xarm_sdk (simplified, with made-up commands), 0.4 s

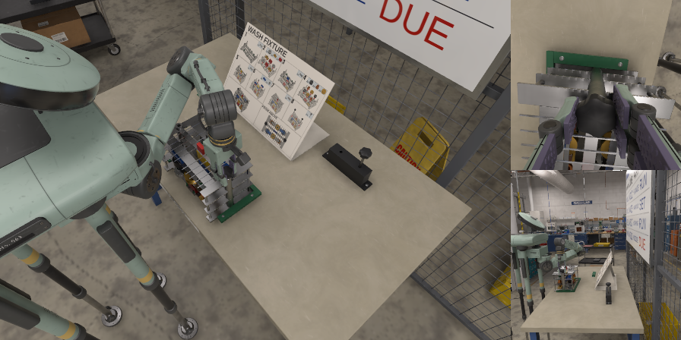R 425 -146 180, 1 0 -100, -99 -10 -1, 34. Base. Camera 133 -619 958, 37 45 -81, 77 -64 0
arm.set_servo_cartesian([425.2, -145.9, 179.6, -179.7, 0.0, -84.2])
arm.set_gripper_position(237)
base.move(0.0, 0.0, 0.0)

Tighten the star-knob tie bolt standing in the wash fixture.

arm.set_servo_cartesian([425.2, -146.0, 179.6, -179.7, 0.1, -84.4])
arm.set_gripper_position(338)
base.move(0.0, 0.2, 0.0)
